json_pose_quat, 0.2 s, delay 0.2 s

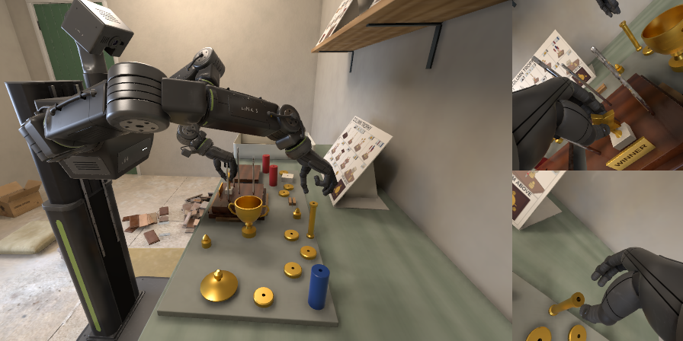R 687 -152 164, 0 0 -100, 100 0 0, 36, tips 13 15 104, 20 64 105, 5 63 105, -9 34 56, -18 33 50. L 427 20 117, 22 0 -98, -98 2 -22, 4, tips 12 -29 104, 20 -45 105, 5 -46 105, -8 -36 47, -18 -35 43. Base. Camera 567 -709 440, -6 93 -37, 100 6 0
{"right": {"position": [0.687, -0.152, 0.164], "rotation": [0.002, 0.709, 0.706, 0.000], "gripper": 0.036, "thumb": [0.013, 0.015, 0.104], "index": [0.020, 0.064, 0.105], "middle": [0.005, 0.063, 0.105], "ring": [-0.009, 0.034, 0.056], "little": [-0.018, 0.033, 0.050]}, "left": {"position": [0.427, 0.020, 0.117], "rotation": [0.079, -0.697, 0.708, -0.078], "gripper": 0.004, "thumb": [0.012, -0.029, 0.104], "index": [0.020, -0.045, 0.105], "middle": [0.005, -0.046, 0.105], "ring": [-0.008, -0.036, 0.047], "little": [-0.018, -0.035, 0.043]}, "base": [0.000, 0.000, 0.000]}

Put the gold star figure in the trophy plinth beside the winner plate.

{"right": {"middle": [0.005, 0.064, 0.105], "ring": [-0.009, 0.034, 0.055], "little": [-0.018, 0.033, 0.051]}, "left": {"position": [0.427, 0.020, 0.114], "gripper": 0.000, "thumb": [0.012, -0.043, 0.099], "index": [0.019, -0.039, 0.103], "middle": [0.005, -0.040, 0.103]}}
